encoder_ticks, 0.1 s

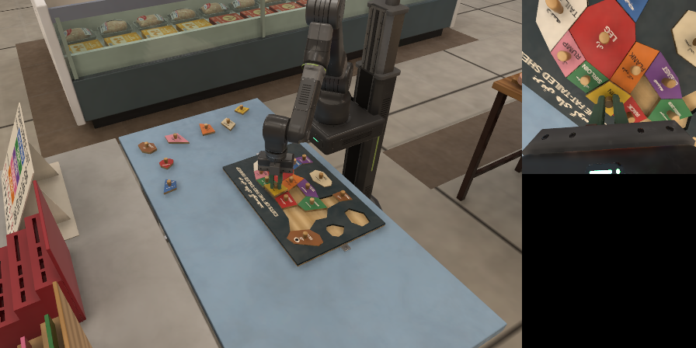R joints -40 45 88 0 47 -13, 484 274 40, -1 0 -100, -80 61 0, 13. Torso joints 430. Base. Camera 1014 1163 945, -36 -68 -64, -88 48 -1
1591,2566,3046,2049,2584,1905,13,430,0,0,2048

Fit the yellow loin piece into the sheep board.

1591,2574,3047,2049,2574,1904,0,430,0,0,2048
